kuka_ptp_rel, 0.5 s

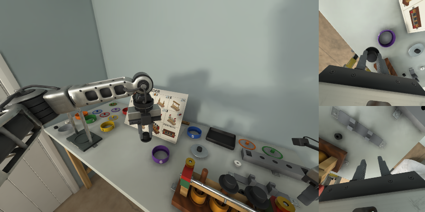R joints 113 72 -121 109 -86 80 3, 398 -358 102, 0 0 -100, 51 -86 0, 35. L joints 96 41 -84 103 -84 99 -87, 436 161 187, 0 0 -100, 51 -86 0, 27. Torso joints 373. Base. Camera 129 24 477, 87 23 -44, 26 -97 0

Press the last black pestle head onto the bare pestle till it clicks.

R: PTP_REL {A1 0.01, A2 0.02, A3 0.03, A4 0.05, A5 -0.02, A6 0.03, A7 0.04}
L: PTP_REL {A1 2.86, A2 -17.04, A3 2.03, A4 -2.61, A5 3.45, A6 1.26, A7 15.13}
L: GRIP(0.2)
